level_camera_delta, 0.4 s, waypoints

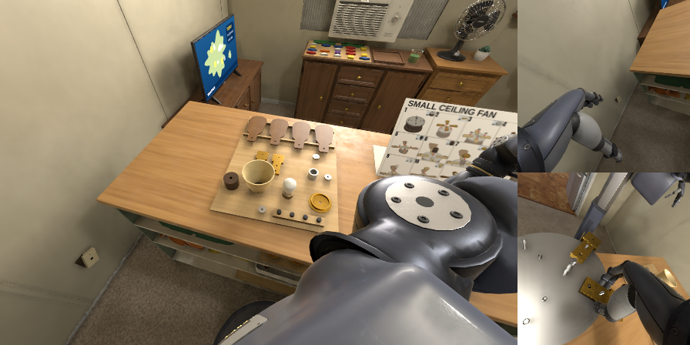R 513 519 269, -2 100 -1, -85 -3 -53, 29, tips 15 24 124, 24 69 125, 6 69 125, -10 42 56, -22 42 51. L -466 283 -36, 0 100 0, 64 0 -77, 96, tips 15 12 123, 21 -106 124, 4 -106 125, -13 -107 122, -28 -104 102. Base. Head -40 50. Camera 644, 0 77 64, 100 0 0

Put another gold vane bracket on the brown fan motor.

R500500500500500500514t500491500i500508500m500508500r500499502l501499501 L500500500 B500500500 E500500
